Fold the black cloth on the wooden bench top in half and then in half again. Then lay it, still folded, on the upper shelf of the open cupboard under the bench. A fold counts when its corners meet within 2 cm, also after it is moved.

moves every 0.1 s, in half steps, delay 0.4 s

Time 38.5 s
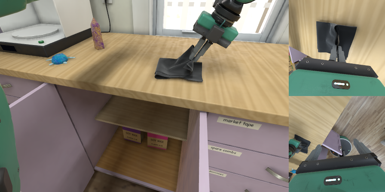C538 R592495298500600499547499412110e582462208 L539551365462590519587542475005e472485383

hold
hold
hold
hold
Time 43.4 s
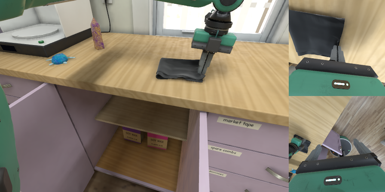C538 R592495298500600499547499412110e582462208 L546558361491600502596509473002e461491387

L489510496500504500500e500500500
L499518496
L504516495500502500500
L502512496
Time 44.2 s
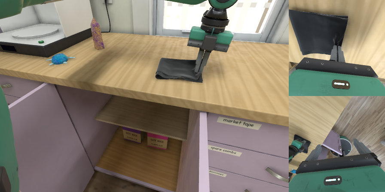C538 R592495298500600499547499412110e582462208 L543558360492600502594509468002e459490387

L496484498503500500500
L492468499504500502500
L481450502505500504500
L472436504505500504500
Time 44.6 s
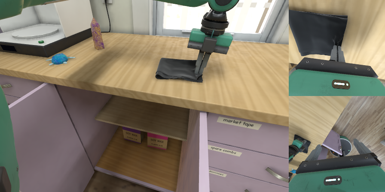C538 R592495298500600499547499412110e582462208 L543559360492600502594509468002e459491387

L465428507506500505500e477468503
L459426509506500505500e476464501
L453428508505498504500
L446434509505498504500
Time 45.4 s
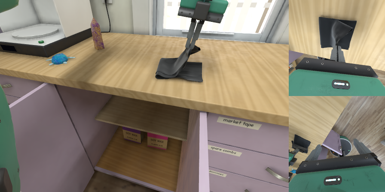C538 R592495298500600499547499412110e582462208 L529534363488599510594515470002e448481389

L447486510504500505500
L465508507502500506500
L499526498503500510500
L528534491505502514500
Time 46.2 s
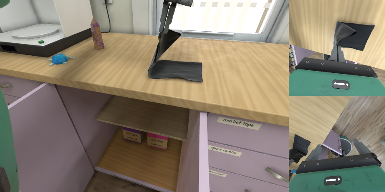C538 R592495298500600499547499412110e582462208 L514529367479597515593524471002e438480390

L547538486503502508500e575492482
L547538486503502508500e572486479
L544536488503500508500e568500480
L541538488502500506500e564514481
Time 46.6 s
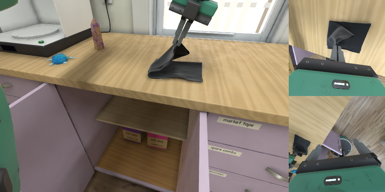C538 R592495298500600499547499412110e582462208 L525538364471594518589533470002e454480388

L537538489502500506500e557516481
L533538490502500506500
L528536491502500503500
L521532491502500503500
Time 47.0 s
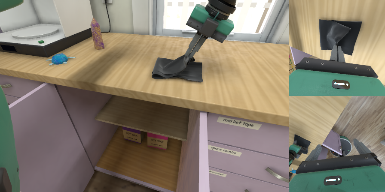C538 R592495298500600499547499412110e582462208 L535547362466592520587539471002e468480384

L515524493
L509514495501500502500
L502504496
L500500497
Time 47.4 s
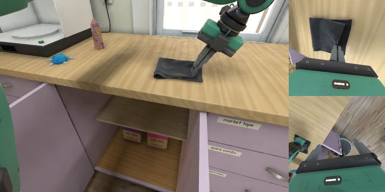C538 R592495298500600499547499412110e582462208 L542555361462590522586543471002e477483380

hold
hold
L498498497500500500518
hold
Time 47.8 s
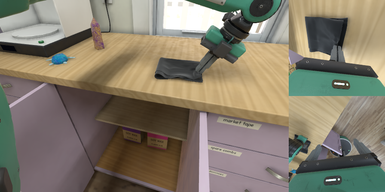C538 R592495298500600499547499412110e582462208 L543557360462590522585544472002e479485379

hold
L499496498
L500494497
L506482495498500497500
L511470494495498491526
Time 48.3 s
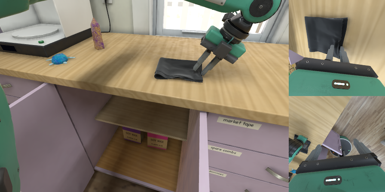C538 R592495298500600499547499412110e582462208 L543557360462590522585544471020e479485379

L510470497490494480500
L508476501485494474500
L504484505482494471500
L501492507482492471500e442504523
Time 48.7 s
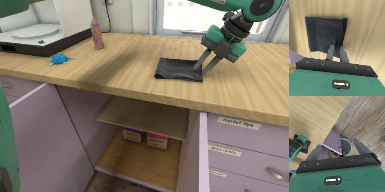C538 R592495298500600499547499412110e582462208 L544555360463591521586542471023e478484380

L499496506486494475500e451508518
L500496503491496482500
hold
hold
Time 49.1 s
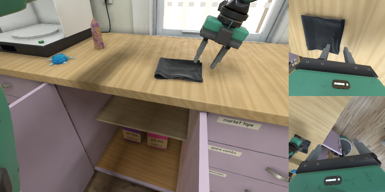C538 R592495298500600499547499412110e582462208 L546551361481598509594521472046e466484385

hold
L500516497
L499532498
L499540498
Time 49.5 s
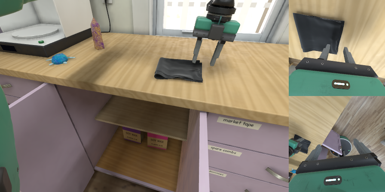C538 R592495298500600499547499412110e582462208 L546551362491600503596509473046e461485386

L499536498
L499526496
L499514496
L499504498
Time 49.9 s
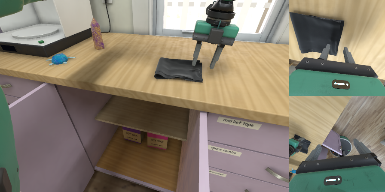C538 R592495298500600499547499412110e582462208 L546556362491600503596509473046e462488387

hold
hold
L499500498500500500500
hold
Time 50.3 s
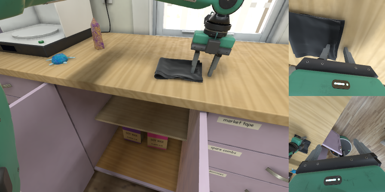C538 R592495298500600499547499412110e582462208 L546561362491600503596509473046e462490387

L499502498
L497502500500500500488
L493502501
L488502501501500502482
L484502502
L483502501500500500490
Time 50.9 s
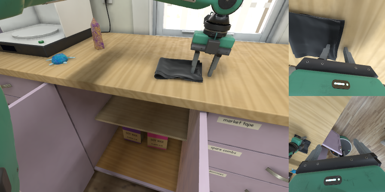C538 R592495298500600499547499412110e582462208 L546561362492600502596508473046e462490387

L484500502500500500490
L484502502498500501493
L486502501498500501493
L486502501
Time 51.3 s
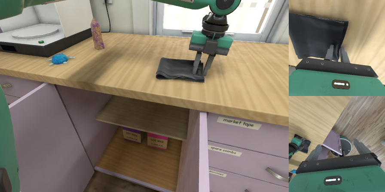C538 R592495298500600499547499412110e582462208 L544561362492600503596509473015e459490387

hold
hold
hold
L496488498
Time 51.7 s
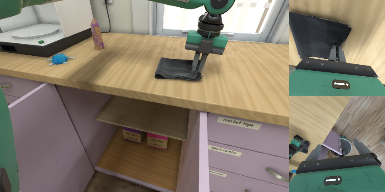C538 R592495298500600499547499412110e582462208 L541561363492600502596509473007e457490388

L496472498
L495448496500502497500
L493428491499504496500
L488418484496506495500
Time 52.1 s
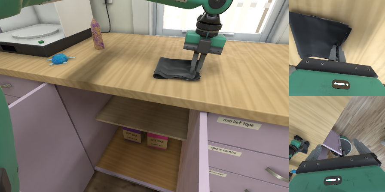C538 R592495298500600499547499412110e582462208 L540561363491600502596509473006e456490388

L482414481495508494500e478474502
L475412474490514490500e462474504
L467412465486520485500e452478504
L461424459484522482500
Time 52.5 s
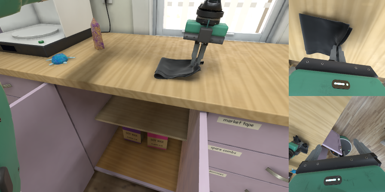C538 R592495298500600499547499412110e582462208 L539549362494600501595507471005e453486389

L457436457482524483500
L457448457481526485500
L458458456478526484500
L460468455478526484500
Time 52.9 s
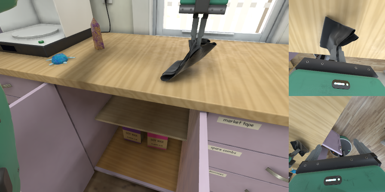C538 R592495298500600499547499412110e582462208 L534530356502600493591495460005e442481390

L458474456479526486500
L458478456479528489500
L458482456477528490500
L460486455477528490500
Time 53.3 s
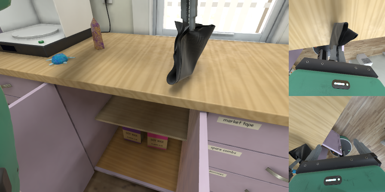C538 R592495298500600499547499412110e582462208 L525520348512597477581477446005e430483390

L460490455477528490500
L459496451477528493500
L458504446476528496500
L459518438478528497500e486506498
